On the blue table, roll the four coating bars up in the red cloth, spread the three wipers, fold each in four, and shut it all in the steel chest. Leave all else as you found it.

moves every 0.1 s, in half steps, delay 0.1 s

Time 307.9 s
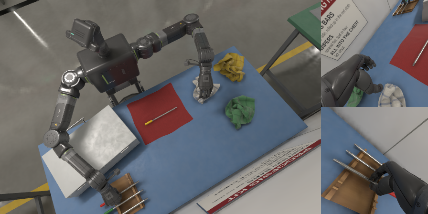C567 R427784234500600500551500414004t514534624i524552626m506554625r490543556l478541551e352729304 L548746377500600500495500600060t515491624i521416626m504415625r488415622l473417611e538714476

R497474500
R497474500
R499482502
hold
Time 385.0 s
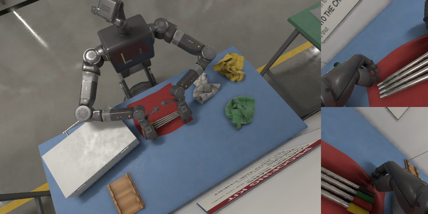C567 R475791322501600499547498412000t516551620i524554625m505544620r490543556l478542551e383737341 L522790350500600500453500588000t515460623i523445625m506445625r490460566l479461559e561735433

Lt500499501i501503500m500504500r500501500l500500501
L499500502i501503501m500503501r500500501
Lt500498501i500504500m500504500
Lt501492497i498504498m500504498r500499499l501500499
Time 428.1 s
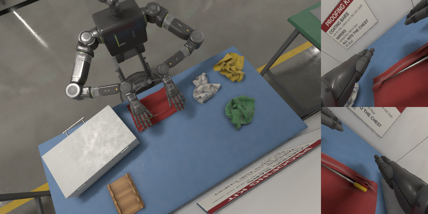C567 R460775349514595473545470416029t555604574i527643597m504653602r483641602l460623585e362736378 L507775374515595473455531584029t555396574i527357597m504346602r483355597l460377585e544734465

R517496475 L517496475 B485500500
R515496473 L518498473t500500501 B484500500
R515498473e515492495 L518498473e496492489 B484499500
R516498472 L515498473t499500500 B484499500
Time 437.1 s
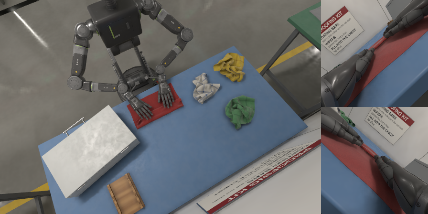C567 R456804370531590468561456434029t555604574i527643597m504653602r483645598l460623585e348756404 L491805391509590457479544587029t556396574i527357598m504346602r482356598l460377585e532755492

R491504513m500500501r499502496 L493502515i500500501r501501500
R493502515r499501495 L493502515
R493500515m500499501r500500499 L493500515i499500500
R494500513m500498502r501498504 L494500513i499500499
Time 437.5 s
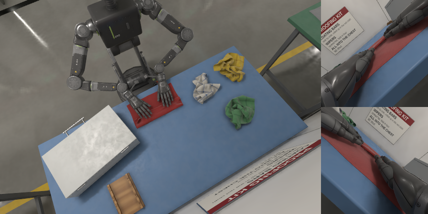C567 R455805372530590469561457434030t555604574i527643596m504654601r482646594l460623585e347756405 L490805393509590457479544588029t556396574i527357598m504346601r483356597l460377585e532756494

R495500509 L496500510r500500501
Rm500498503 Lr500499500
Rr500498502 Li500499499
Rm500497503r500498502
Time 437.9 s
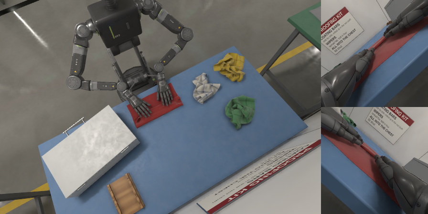C567 R454805373530590469561457434030t555604574i527643596m505654601r482646596l460623585e346757405 L489805394509590457479544588030t556396574i527357597m504346601r483355597l460377585e532756494

Lm501504504
Rm499497503r500498503
hold
Lm501504505
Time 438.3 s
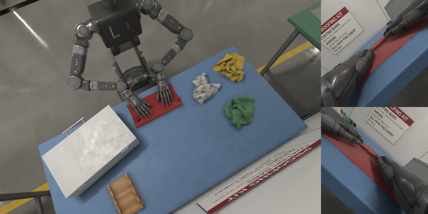C567 R454805373530590469561457434030t555604574i527643596m504654601r482646597l460623585e346757405 L489805394509590457479544588030t556396574i527356596m504346601r483355597l460377585e532756494

hold
Rm500497503
Rr500497503
hold
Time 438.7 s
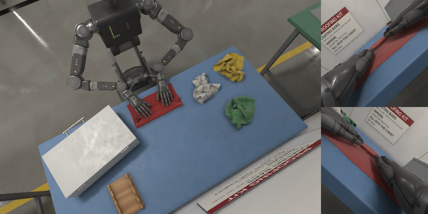C567 R454805373530590469561457434029t555604574i527643596m504653602r482645597l460623585e346757405 L489805394509590457479544587030t556396574i527356597m504346601r483355597l460377585e532756494

hold
hold
Rr501498503 Lm501505505
Rm499498503
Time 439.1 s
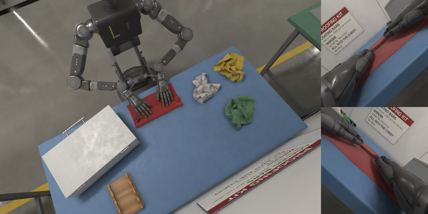C567 R454805373530590469561456434029t555604574i527643596m504653602r482645597l460623585e346757405 L489805394509590457479544587030t556396574i527356597m504346601r483355597l460377585e532756494

hold
hold
hold
R499502502m500498502
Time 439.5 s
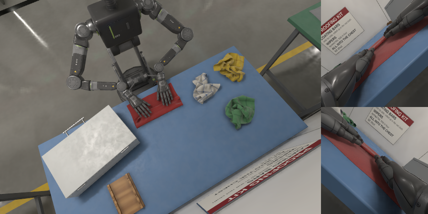C567 R454805373530590469561456434029t555604574i527643596m504653602r483645598l460623585e346757405 L489805394509590457479544587030t556396574i527356597m505347602r483355597l460377585e532756494

Rr500497502
R499500502 L500498500504500501500
R500490500507500504500m500499502 L500490500507500504500
R500480500510500506500 L499480502509500505500m500504505
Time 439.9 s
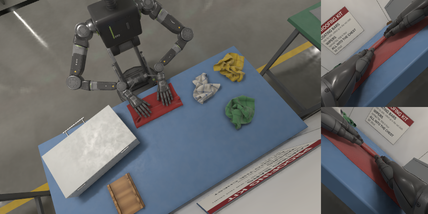C567 R454804373530591470562458433029t555604574i527643596m504653603r483644598l460623585e346756405 L489805394508591459478542588029t556396574i527356597m505347602r483355597l460377585e533755494

R499474502513500506500e504466480 L500474500512500505500
R502474501510500506500m500500499r500501499 L500474497512500505500
R508480488r500502499 L507480482m500499500e504474480
R515490476m500500499r500502499 L516490469m500497497
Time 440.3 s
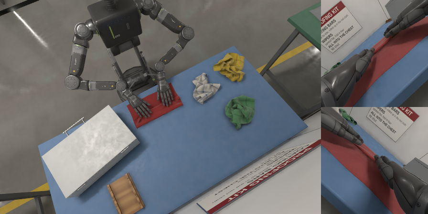C567 R454800373526594476563465431028t555604574i527643596m504650606r483644598l460623585e348750401 L490800393505593465477535591028t556396574i527356597m505350606r483355597l460377585e534750491

R516496469m500499500r500501499 L523496461m500497496
R515498471m500504495 L521498463
R512504484 L511502478
R504508495 L504506493
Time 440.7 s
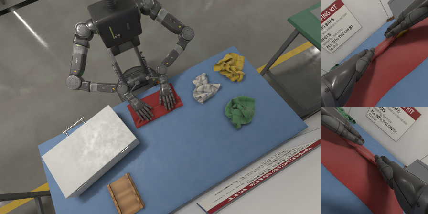C567 R457800367526594477563465431028t555604574i527643596m504650607r483645597l460623585e351750400 L494801386505594465477535591030t556396574i527356597m505347602r483355597l460377585e533749487

R499508502 L502510501
R499508502m500499500 L500510503
R500510500m500500499 L499510502
R500512500m500503495 L500508500
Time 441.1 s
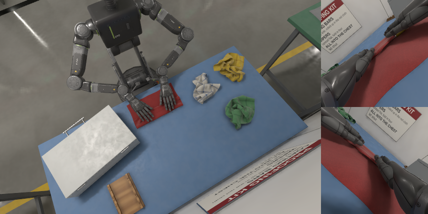C567 R458802367526593476563464431029t555604574i527643596m504651605r483645597l460623585e351751401 L494803386505594465477535591030t556396574i527356597m505347602r483355597l460377585e532751488

Rm500503495 L500504500
Rm500502496 L499502502
Rm500501497 L499500502502500501500m499501501
Rm500498501r500499502 Lr500501501
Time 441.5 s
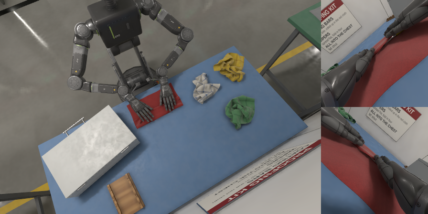C567 R458803366526593476563464431030t555604574i527643596m504654601r483646596l460623585e351752401 L494804386505593465477535591030t556396574i527356596m505346601r483354596l460377585e532751488

Rm500500497 L500500503r500501502
Rm500498500r500498502 Lm500501502
R499502504m500502494 Lr500502502
R498500506503500500500m500502496r499497503 L499500504m500502503
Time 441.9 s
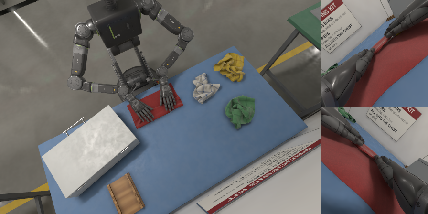C567 R458803366526593476563464431030t555604574i527643596m504654600r483647595l460623585e351752401 L494804386505593465477535591031t556396574i527356596m504345601r482354596l460377585e532751488

R496500510m500499501r499497504 L496500507i500501501r500502502
R495500512m500498505r500496505 L494500510r500502503
R494500513m500498505 L494500513
R492502512m500498503r501495505 L494500513m500503503
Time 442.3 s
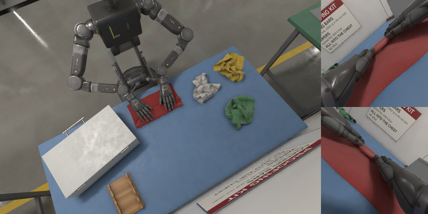C567 R457803368527593476563464431030t555604574i527643596m504654601r482646596l460623585e350752401 L493803387505593465477536591030t556396574i526357597m504345601r482355597l460377585e532751489

R492502512m500499501 L495500512r500502502
R492504512r500495505 L495502512r500502502e504496501
R494504510r500495505 L495502512m501503503
R494504510r500495505 L495502512
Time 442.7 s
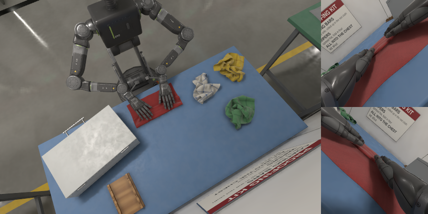C567 R456803370527593476563464431030t555604574i527643596m505654601r482645596l460623585e349753402 L492803389505593464477536591030t556396574i526357597m504346601r482355597l460377585e533751489

R494502510r500495506e498494499 L494502510m500503503
R494502510m499499501e497492497 L494502510
R495500512r500497504 L492500512
R494502513m500500501 L494502513
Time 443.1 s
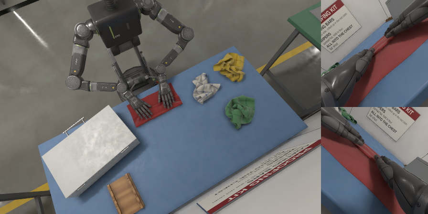C567 R455803372527593476563464431029t555604574i527643596m504653602r482644598l460623585e348752402 L491803391505593464477536591030t556396574i526357597m504347602r482355597l460377585e533751490

R493502515 L494502513
R492502512 L494502513
R492502512 L494502513m500503504r500502502
R495502509m500499500 Lr500502501
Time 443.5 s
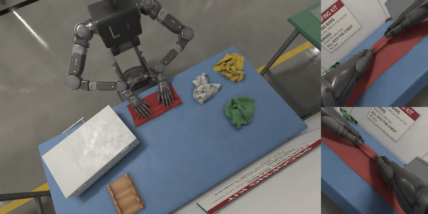C567 R454803374527593476563464431030t555604574i527643596m504654602r482645598l460623585e347752403 L490803393505593464477536591030t556396574i526357597m504346601r482355598l460377585e533752491

hold
Lm501504504
Lm501504504
Rr501497503
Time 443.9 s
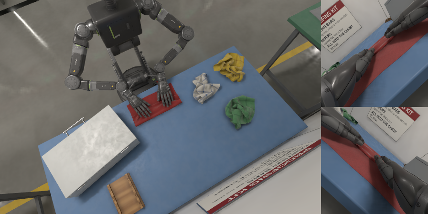C567 R453803374527593476563464431029t555604574i527643596m504653602r482645598l460623585e347752403 L489803393505593464477536591030t556396574i526357597m504346601r482356598l460377585e533752492

hold
Lm500504504
hold
Lm500504505r501501502
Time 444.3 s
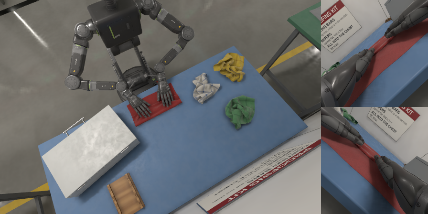C567 R453803374527593476563464431029t555604574i527643596m504653602r483645598l460623585e347752403 L489803393505593464477536591029t556396574i526357597m505347602r482356598l460377585e533752492

hold
Lr501500501
Lr500500501
L499502502
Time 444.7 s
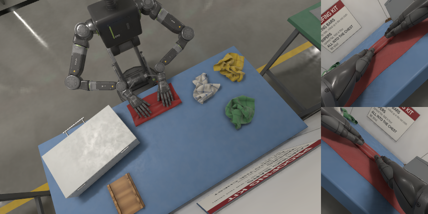C567 R453803374527593476563465431029t555604574i527643596m504653602r483645598l460623585e347752403 L489803394505593464477536590030t556396574i526357597m504346602r483355598l460377585e533752492

Lr499500500
Lr499498497
hold
Lr500498497
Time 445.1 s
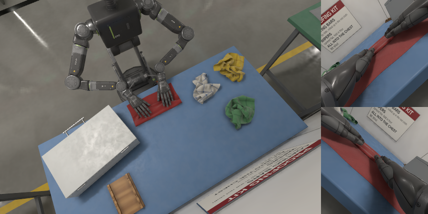C567 R453803374527593476563465431029t555604574i527643596m504653602r483645598l460623585e347752403 L489803393505593464477536590030t556396574i526357597m504346602r482355598l460377585e533752492

hold
R500498503 L500500503
R500486503 L500488503
R500470500502502501500r500498503 L503472500r500498496
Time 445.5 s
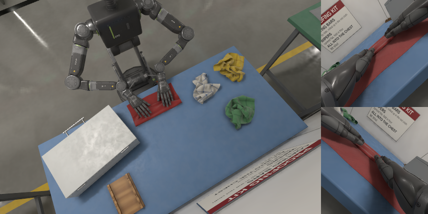C567 R453803375526594477563465431029t555604574i527643596m504653602r483644599l460623585e347752402 L489803394505593465477536591029t556396574i526357597m504348603r482356599l460377585e534752492

R505456485505508504500 L515456486507494501500r500498497
R509448471508514509500r500502498 L527446475513486503500m500498498e503458469
R511444462509516511500 L532444469516482503500m500497496r500498497e500452460
R511444459509518511500 L535444469516482503500m500497496r500498497
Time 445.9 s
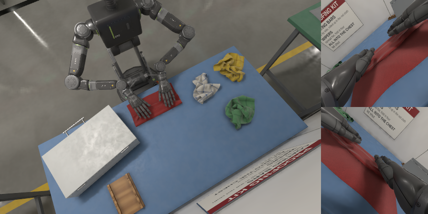C567 R454793369520596479559471424029t555604574i527643596m504653602r483644599l460623585e351746399 L494794390506596472470528591029t556396574i526357597m504348604r483357600l460377585e534745487

R511446459511518509500r500501499 L533444471516482503500
R511444459509518511500 L533444471516482503500
R510444461509518511500e544458480 L533444471516482503500r500498497
R512448465509516511500r500500499 L532450472514484502500
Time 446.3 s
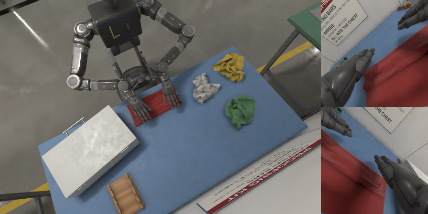C567 R457783361510598485550481416029t555604574i527643596m504653602r483645598l460623585e359739395 L501783384506599484458517589029t556396574i526357597m504347602r483357601l460377585e533737479

R507466477 L520464483509490502500
R502486494502504501500 L507486495
R499496502500502500500
Lr499497496
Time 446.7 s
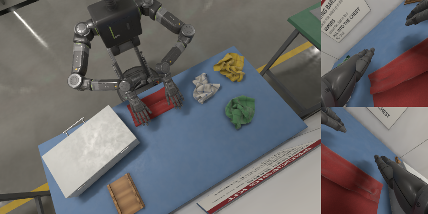C567 R457779358507599487547485413029t555604574i527643596m504653602r483645597l460623585e363736393 L504779381506599489453513588029t556396574i526357597m504347602r483358601l460377585e532734476

Rr500500501 Lr499497497
Lt503502501i500501502m500500501r500499499
Lt519519511i499509510m500506506r500506505l500501502
Lt521547530i499520518m501518515r502547522l502520515
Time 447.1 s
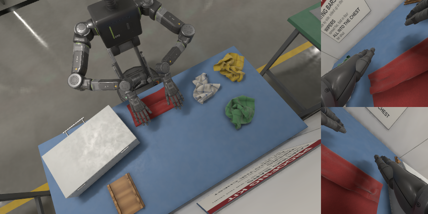C567 R457779358507599487547485413029t555604574i527643596m504653602r483645598l460623585e363736393 L504779381506599488454513588032t562401577i526359600m504348604r483358602l460377585e532734476

Lt499575543i498527521m502534520r505589503l511563514
Rr500500499 Lt456588539i498525516m502535516r507587464l517578484
Lt445569520i499518509m501524508r506551449l513555460
Lt460540503m500514502l511519466
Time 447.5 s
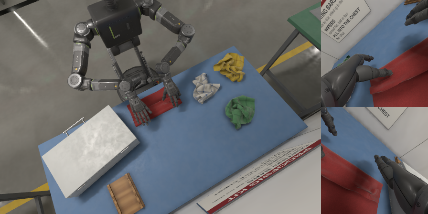C567 R457779358507599487547485413029t555604574i527643596m504653602r483645597l460623585e363736393 L504779381506599488454513588090t537495626i524391623m506387625r490458580l475459577e532734476

Lt483518497i500503501r500502490
Lt491507498m500503500r500500494l502500494
Rt503498501i499499503m500500501r500500501 Lt493503499l501500496
Rt519481511i499491510m500494506r500491509l500499502
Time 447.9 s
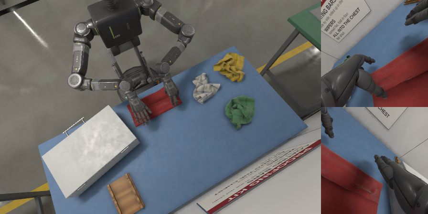C567 R457779358507599487547485413030t556603575i527643597m504653602r483645597l460623585e363736393 L504779381506599488454513588096t517512623i524397625m506394625r490460567l479461561e532734476

Rt521453530i498479519m501479517r502451524l501483513 Lt498500500l500500499
Rt499425543i498473521m502468520r506409504l510440515
Rt456411539i498475516m502462515r507412463l517421484
Rt446431520i499482509r504450447l514442461
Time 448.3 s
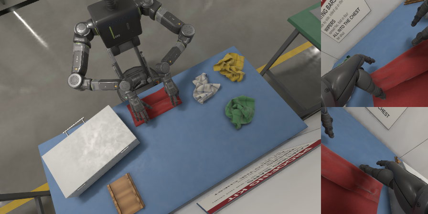C567 R457779358507599487547485413074t561529620i525616620m506619623r488553602l468559599e363736393 L504779381506599488454513588096t515512623i524397625m506394625r490460566l479461560e532734476

Rt460460503l511480464
Rt483482497l505498486
Rt489493498r500500497l502500494
Rt493503500i500497501m500498500l501500496 Lt500499500i500499500m500501500
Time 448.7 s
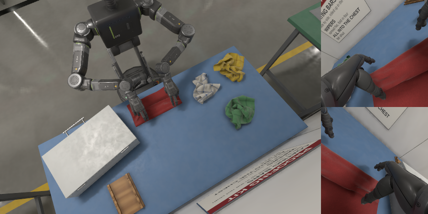C567 R457779358507599487547485413096t519488623i524606624m507607625r490540567l479539563e363736393 L504779381506599488454513588096t515512623i524397625m506394625r490460566l479461560e532734476

R499500502t496511501i500489501m500493500 L502500501t500494501i500505500m500507500
R500504500t499512501i500484501m500488500 L502502501t500489501i500510500m500512500
R500506500t500513500i500487500m500487500 L503504500t500485501i500511500m500512500
R502504501t500511500i500495500m500487500 L501504498t500487500i500510499m500512500
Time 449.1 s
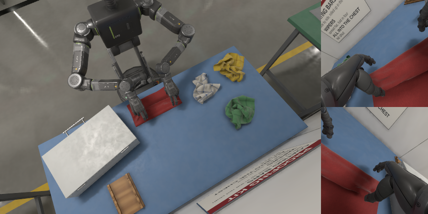C567 R457780358507599487547485413076t515502625i524590625m506595625r490540566l479539560e363737393 L504780381506599488453513588079t515501624i524407626m506405625r490460566l479461560e532734477

R502504501t500505500i500494500m500489500 L500506500t500488500i500511500m500512500
R500506500t500504500m500495500 L500506500t500494500i500505500m500511500
R500506500t500503500i500499500m500500501 L502504501t500494500i500505500m500505500
R500504500t500509500i500498500m500499500r500500498l500500499 L501504498t500499500i500501500m500501500
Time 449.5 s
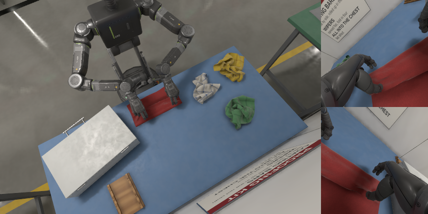C567 R458781357507599487547485413062t515509624i524585625m506586625r490540566l479539560e363737394 L504781381506599488454513588057t515490624i524417625m506418625r490460566l479461560e531735476

R500504500t499500500i500499500m500499500r500500499l501500500 L503504500t500491500i500505500m500503500r500499499l500500499
R500504500t500498500m500498500l501500500 L500506500t500498500i500502500m500502500r500499500
R501506498r500500501l500500501 L502506501t500493500i500504500m500504500r500500499
R501504498 L500506500t500502500i501500500m500501500r500500501
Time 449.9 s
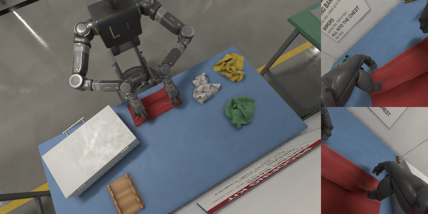C567 R458782357507599487547485413059t515510625i524584625m506584625r490540566l479539560e363738394 L505783380506599488453513588049t515484624i523420625m506420625r490460565l479461559e531736476

R500504500 L500504500i500499500m500499500l500500501
R500504500 L500504500i500499500m500499500
R500506500 L502504501500498500500
R502504501 L502504501e498496496
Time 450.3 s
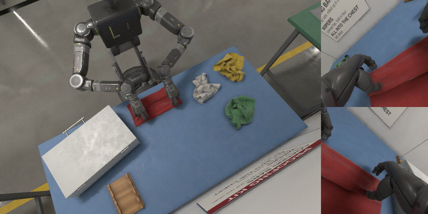C567 R458784356507599487547485413060t515510625i524584625m506584625r490540566l478539560e364739394 L505784380506599488453513587051t515486624i524420625m506420625r490460566l478461560e531737476

R502504501 L500504500
R500504500 L501504498
R500506500 L501506498
R500506500 L500506500
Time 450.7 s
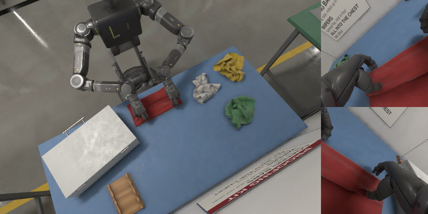C567 R458785356507599487547485413060t515510625i524584625m506584625r490540566l478539560e364739394 L505786379506599489453513587051t515486624i524420625m506420625r490460566l478461560e531736476

R500506500 L500506500
R500506500 L499506502
R500506503 L500506503
R500506503 L500506503
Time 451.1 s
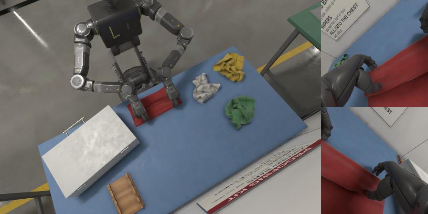C567 R458787356507599487547485413060t515509625i524584625m506584625r490540566l478539560e364740394 L505787379506599489453513587051t515486624i524420625m506420625r490460566l478461560e530737476

R500508503 L502506501
R500508500 L499508502
R499508502 L499508502
R499508502t499501500 L499508502
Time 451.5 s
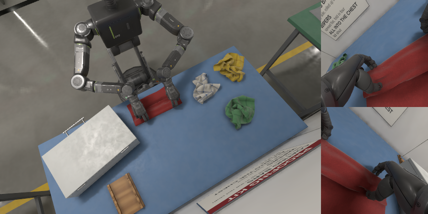C567 R459789356507599487547485413060t515509625i524584625m506584625r490540566l478539560e364741395 L505789379506599488453513587051t515486624i524420625m506420625r490460566l478461560e530738476

hold
L500506503
hold
L500506503501500498500
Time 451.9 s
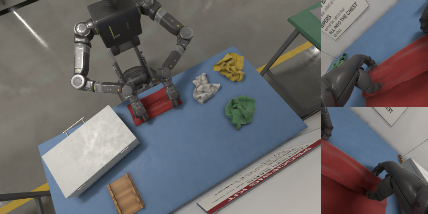C567 R459789356507599487547485413060t515510624i524584625m506584625r490540566l478539560e365741395 L505789379506599488453513587051t515486624i524420625m506420625r490460566l478461560e530739476

hold
hold
R497506503497500500500t500501500i500499500m500499500 L499504504498500499500t500499500
R496504505496500499500t501507500i500496500m500496499r500500499l501500499 L498504506t500492500i500503500m500503500r500500499l500500499
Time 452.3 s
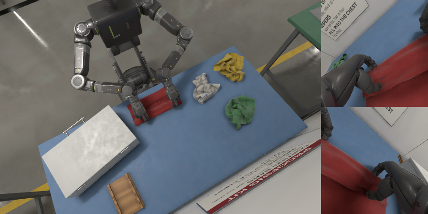C567 R459789356507599487547485413060t515510624i524584625m506584626r490540566l478539560e365741395 L505789379506599488453513587051t515486624i524420625m506420625r490460566l478461560e530739476

R495506506t501518499i499491500m500491499r500500497l501500497 L496504507497500497500t501483498i499508499m500508498r500500497l501500497
R495506506497500497500t502528495i499486499m500487497 L496504507t502474494i499513498m500513497
R495504506496500499500t502526494i499486498m499486497r500500497l501500497 L498504509496500499500t502475493i499514498m500515497r500500497l501499497
R493508508496500499500t502522495i499487498r500500497l501500497 L498504509t501484495i499512498r500500497l501500497
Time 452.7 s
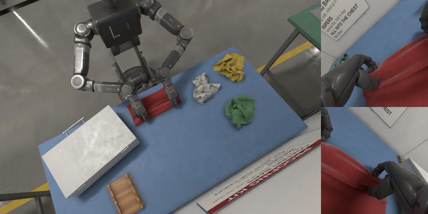C567 R458788357509598484547482413036t516525623i524578625m506572623r490540563l479539557e363742395 L505789380508599486453516587017t516463620i523430624m506432623r490460563l479461557e530739477

R495510506t501513498m500494500r500500497 L499504507497500497500t500496500i500508499m500505500r500500497l500500498
R496510505498500499500t500505499i499489499m500499501l500500498 L498504506497500497500t500502502l500500498
R495508503496500499500t500501500i500492499m500502501r500501500l501500500 L498504506497500497500t499507503i500500501m500499501r499500500l500499500
R493506505496500499500t500495501i500496500m500504502r500501503l500500503 L496502507497500497500t499511504i500497502m500496502r500500502l500500503
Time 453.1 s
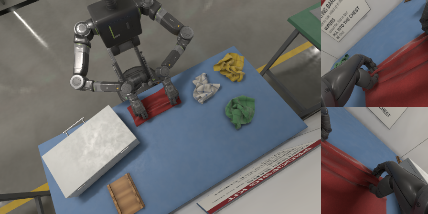C567 R458789358510598481546479414026t516530622i524575625m506567623r490540560l479539555e362743396 L504789381509598483454519587009t516461621i523437624m506437623r490460561l479460554e531740478

R495506506496500499500t499492502i500498500m501505502r500500504 L498502509495500496500t499514504i501495502m500495503
R495504506496500499500t499495501i500501500r500500505l500500504 L498502509494500498500t499509503i501497501m500498502r500500502l500500503
R493504508497500497500t500502500i500498500m500502502r500500502l500500502 L498502509494500498500t500504501r500500502l500500502
R495504509497500497500t501510499i499494500m500499501r500501499l500500499 L496504507494500498500t500500501i500501500m500503500r500500503l500500502
